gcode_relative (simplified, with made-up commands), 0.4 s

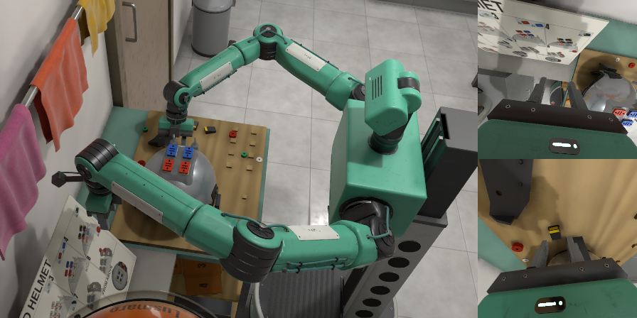R 645 -127 65, -5 37 -93, -99 -12 1, 39. L 705 317 312, 0 0 -100, 4 -100 0, 45. Base. Camera 388 966 1350, 3 -66 -75, -98 -15 10

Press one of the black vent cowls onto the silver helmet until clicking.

T1 G91 G1 X3.0 Y6.3 Z-20.3 A0.5 B0.1 C0.5 S39.0
